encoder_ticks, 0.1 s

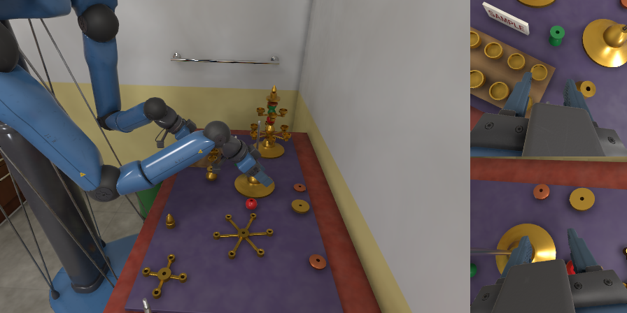R joints -21 15 100 -2 -73 3, 626 -14 105, 63 21 -74, 31 -95 0, 58. L joints -32 -19 137 -31 -88 42, 405 147 105, 64 21 -74, 30 -95 -1, 51. Torso joints 645. Base. Camera 562 -681 596, -4 84 -54, 100 6 2
1809,2221,3185,2027,1215,2080,58,1685,1833,3605,1696,1048,2526,51,645,0,0,2048

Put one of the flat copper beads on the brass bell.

1837,2308,3041,2099,1272,1976,58,1685,1833,3605,1696,1048,2526,51,645,0,0,2048
